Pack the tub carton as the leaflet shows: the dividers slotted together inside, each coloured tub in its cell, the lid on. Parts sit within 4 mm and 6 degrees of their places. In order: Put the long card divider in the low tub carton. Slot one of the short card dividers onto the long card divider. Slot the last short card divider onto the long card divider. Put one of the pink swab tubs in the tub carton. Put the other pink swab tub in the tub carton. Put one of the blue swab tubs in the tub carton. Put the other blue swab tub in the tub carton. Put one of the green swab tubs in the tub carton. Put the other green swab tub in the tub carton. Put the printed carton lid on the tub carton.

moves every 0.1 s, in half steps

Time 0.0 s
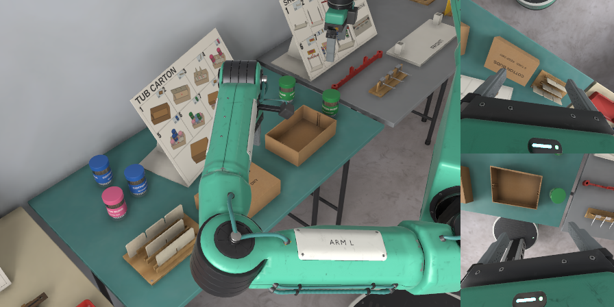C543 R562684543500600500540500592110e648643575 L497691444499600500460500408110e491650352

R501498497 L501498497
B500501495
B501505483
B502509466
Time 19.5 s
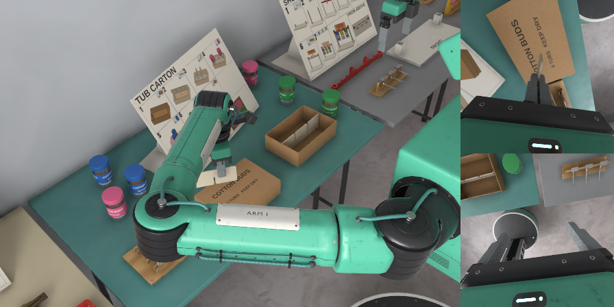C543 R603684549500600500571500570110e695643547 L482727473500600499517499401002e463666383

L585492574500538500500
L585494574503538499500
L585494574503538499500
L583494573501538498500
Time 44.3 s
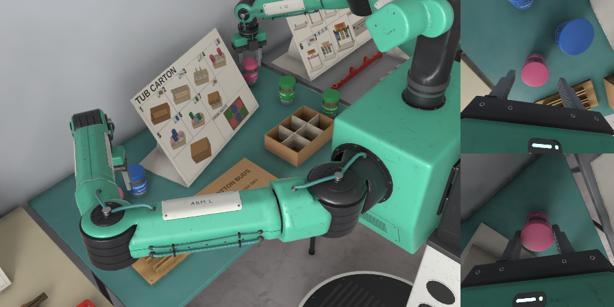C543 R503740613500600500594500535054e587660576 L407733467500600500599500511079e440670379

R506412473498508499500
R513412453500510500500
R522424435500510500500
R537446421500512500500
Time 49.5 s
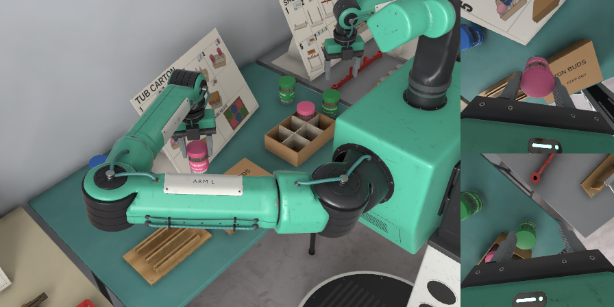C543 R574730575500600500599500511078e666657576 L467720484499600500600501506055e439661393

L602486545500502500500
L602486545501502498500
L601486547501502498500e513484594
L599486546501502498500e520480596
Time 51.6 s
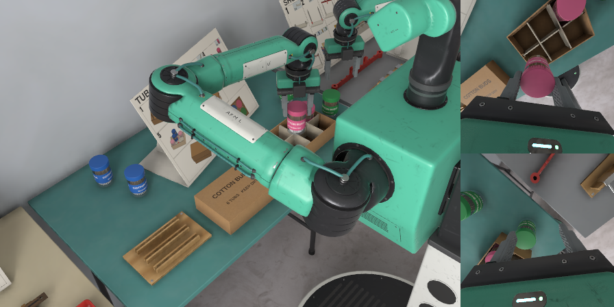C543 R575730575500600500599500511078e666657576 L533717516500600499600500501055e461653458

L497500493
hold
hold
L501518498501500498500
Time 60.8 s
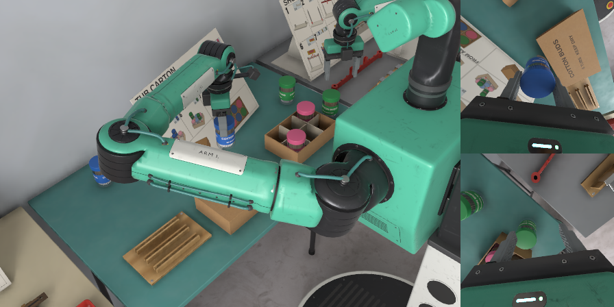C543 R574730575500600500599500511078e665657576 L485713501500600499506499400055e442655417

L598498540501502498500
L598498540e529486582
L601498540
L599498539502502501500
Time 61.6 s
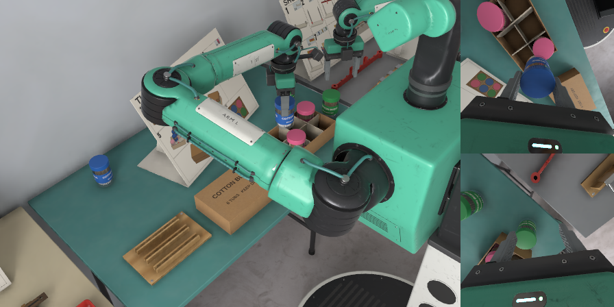C543 R574730575500600500599500511078e665657576 L526713519500600500503500400055e458651453

L595502538500502500500e564494577
L586510534
L564520524
L540524513503502499500
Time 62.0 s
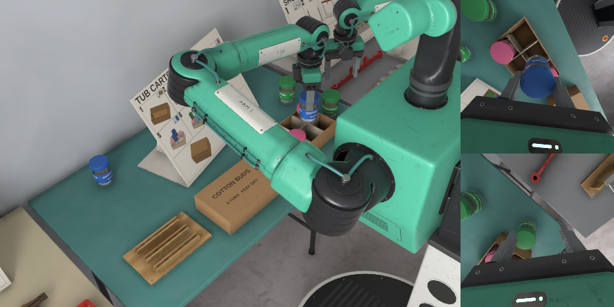C543 R574730575500600500599500511078e665657576 L542716526500600499502499400055e471651467

L517516504
hold
hold
hold
hold
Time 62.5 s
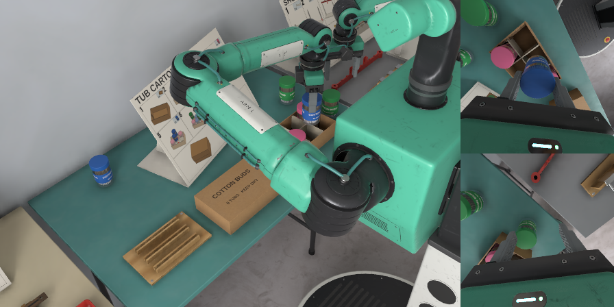C543 R574730575500600500599500511078e665657576 L543718527500600500502500400055e472652469

hold
hold
L498498496
hold
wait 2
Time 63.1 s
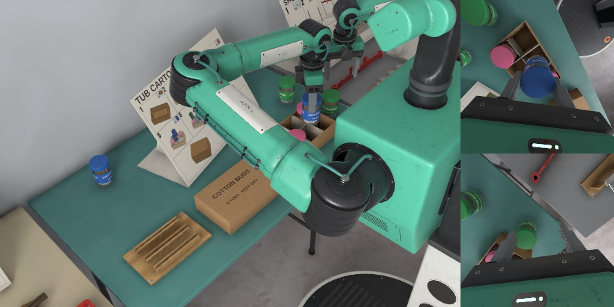C543 R574730575500600500599500511078e665657576 L543718527500600500502500400055e472652469

L499516497
L498534499
L498546499501500498500
L501546498
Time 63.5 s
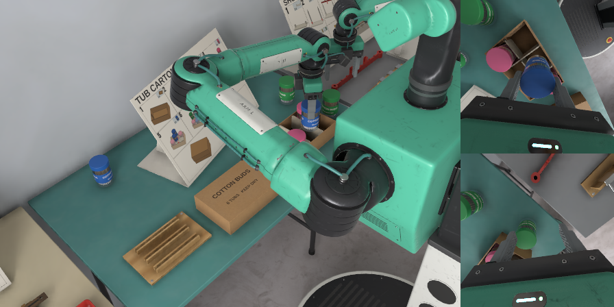C543 R574730575500600500599500511078e665657576 L543725527501600500502500400055e471656469

L501548496
L502546497
L501550498
L499554497
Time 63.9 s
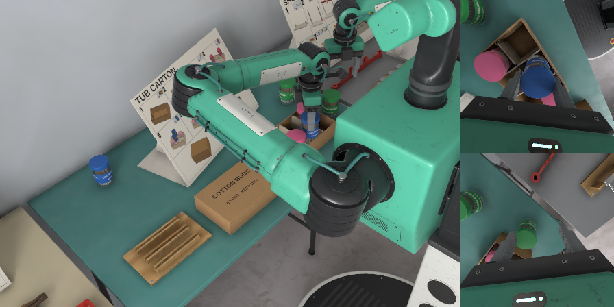C543 R574730575500600500599500511078e665657576 L543736527501600500502500400055e471662471

L499544497
L499530497
L502516497
L502508497
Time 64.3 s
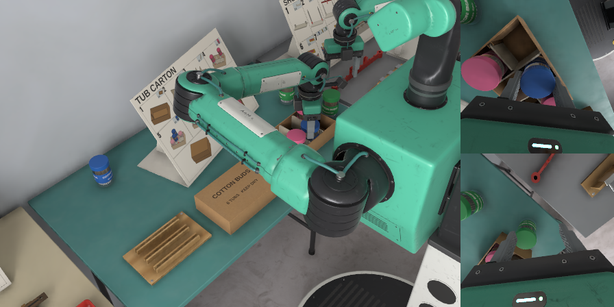C543 R574730575500600500599500511078e665657576 L543742527501600500502500400055e472666471

L499502497
hold
hold
hold
L499498497502500501513
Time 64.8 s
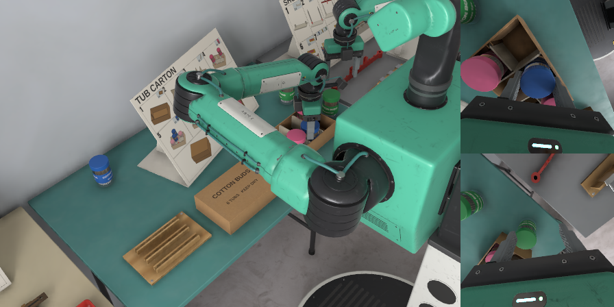C543 R574730575500600500599500511078e665657576 L543743527501600501502501400055e472666471

hold
L499498497500500500500
hold
L501486498
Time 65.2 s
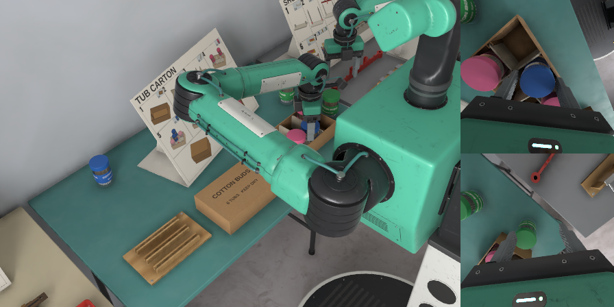C543 R574730575500600500599500511078e665657576 L543743527500600501502501400068e472666471

L501464498
L486448488500502500510
L462442474500504500500
L436450459500506500500e452468446
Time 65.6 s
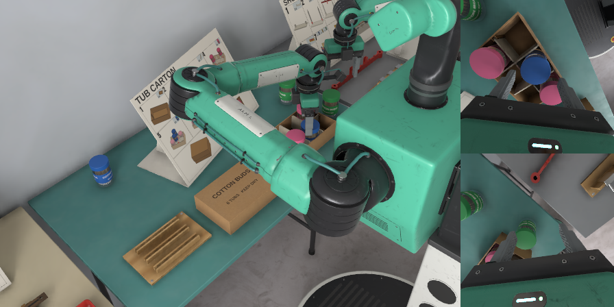C543 R574730575500600500599500511078e665657576 L540734525500600501500501400078e468661468

L420470448500506500500e439474427
L411486442500508500500
L408494440500508500500
L407496441500508500500
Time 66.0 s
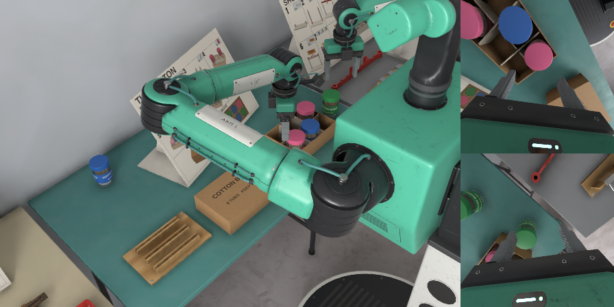C543 R574730575500600500599500511078e665657576 L522729514501600501495501400078e455658451

L407498441499508502500
L406496439499508502500
L408496440500506500500
L408496440500506500500e465502399
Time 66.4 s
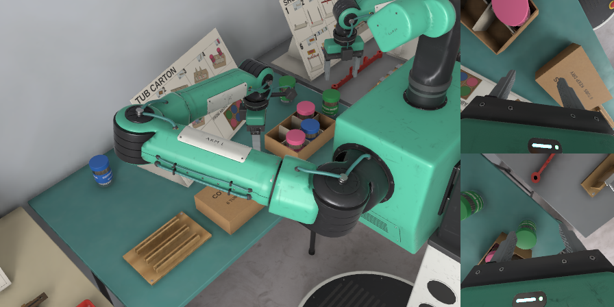C543 R574730575500600500599500511078e666657576 L502729502500600501489501401078e445659429

L406498439497508501500e473498402
L405496440499508502500
L407498441500508500500
L407496441500508500500
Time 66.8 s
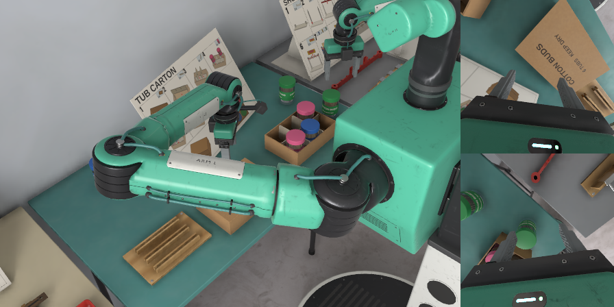C543 R574730575500600500599500511078e666657576 L483729489501600501484501401078e440660407

L407496441499508502500
L405496445499508502500e500504415
L402496452500506500500
L398496465500506500500
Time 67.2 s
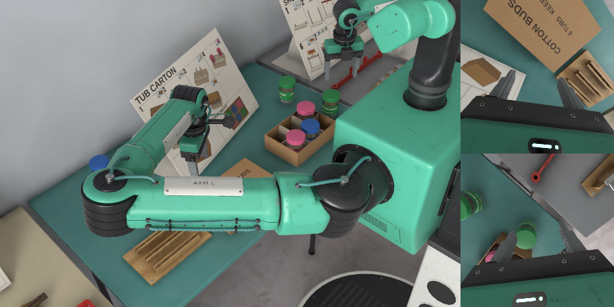C543 R574730575500600500599500511078e666658576 L465728479501600501478501402078e439661388

L395498477499508502500
L392500492499508502500
L392498506499508502500
L394498520500508500500e496500527
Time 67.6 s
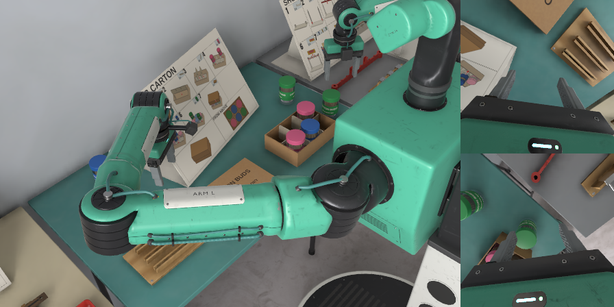C543 R574730575500600500599500511078e666658576 L440728476501600500473500404078e440664383

L398498532500508500500e495498543
L401500542501506503500e495500557
L406500550501506503500e496502570
L406500552501508503500
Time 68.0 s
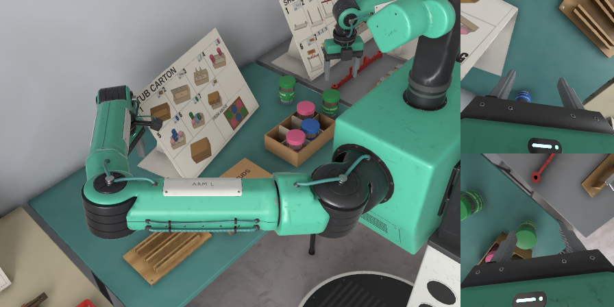C543 R574730575500600500599500511078e665657576 L419728483501600500468500405078e439663393

L405498554501508503500
L406502552501508503500
L410508550502508501500
L429516541502506501500
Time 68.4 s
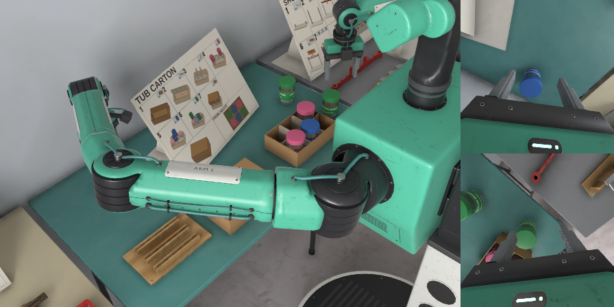C543 R574730575500600500599500511078e666657576 L399729494501600500462500408078e439666410

L454526529501504503500
L475524515
L491510506
hold
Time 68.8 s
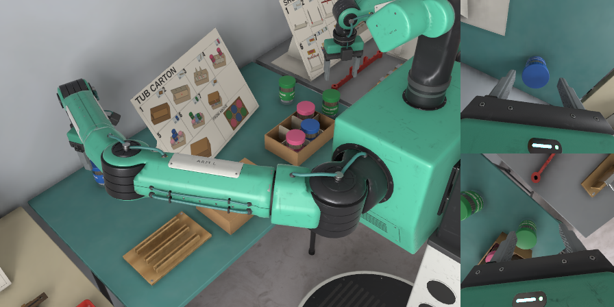C543 R574730575500600500599500511078e666657576 L392733498501600500460500408078e441669419

L503498499
hold
hold
hold
L503500499
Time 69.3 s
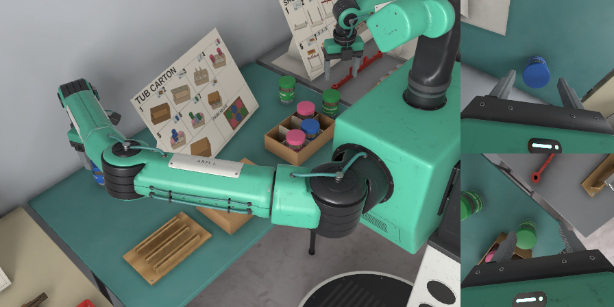C543 R574730575500600500599500511078e666657576 L392733498500600500460500408078e441669419

hold
L503498499
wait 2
L496508499500502500500
L489518502
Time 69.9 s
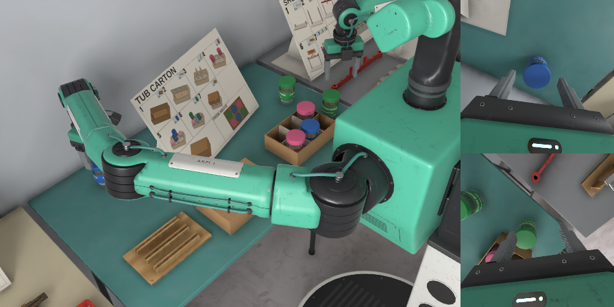C543 R574730575500600500599500511078e666657576 L392733498500600500460500408078e441670419

L492534502
L497542501
L501536496
L501522496
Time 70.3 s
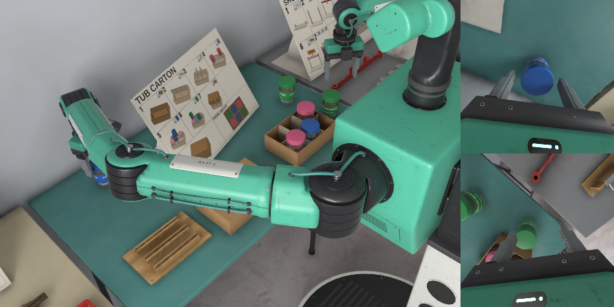C543 R574730575500600500599500511078e666657576 L390741499500600500459500409078e441674422

L501508498
hold
hold
L502498497500500500471
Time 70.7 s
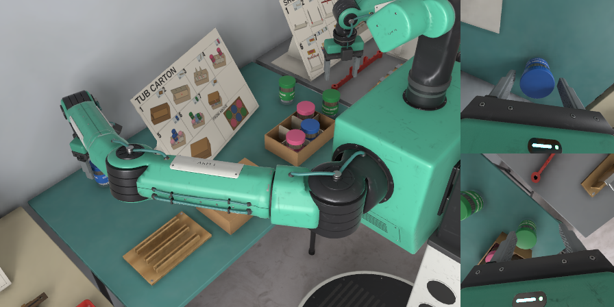C543 R574730575500600500599500511078e666657576 L390743499500600500459500409078e441675422

hold
hold
hold
L501494498
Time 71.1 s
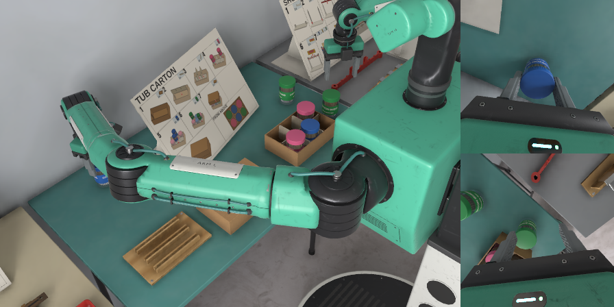C543 R574730575500600500599500511078e666657576 L390743499500600500459500409055e441675422

L501476498500500500493
L505450496502498501504
L521426483502496501500
L541414468500494500500e492450444
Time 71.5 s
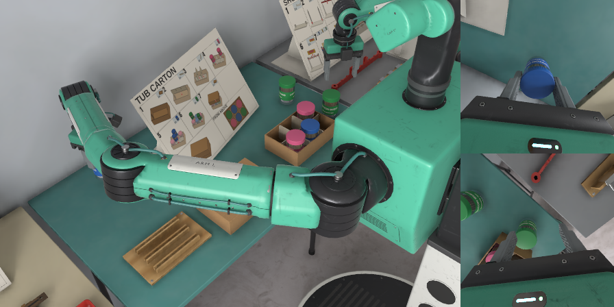C543 R574730575500600500599500511078e666657576 L393732497499600500461500408055e440670418

L563424451501492498500e489452427
L578440442499492497500
L589454437499492497500
L595460442498492499500
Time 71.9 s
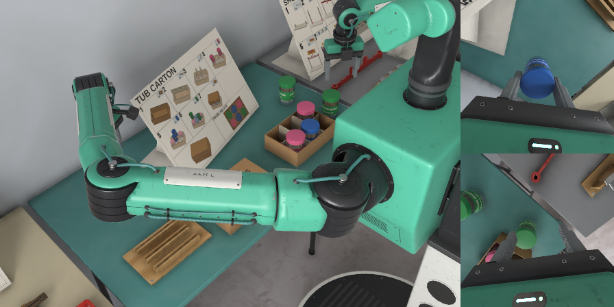C543 R574730575500600500599500511078e666657576 L409720485500600501467500406055e439662399

L601464451498492499500
R501498498 L607468464499492497500
L612472482499492497500e505484472
L615478498498492499500e503482495
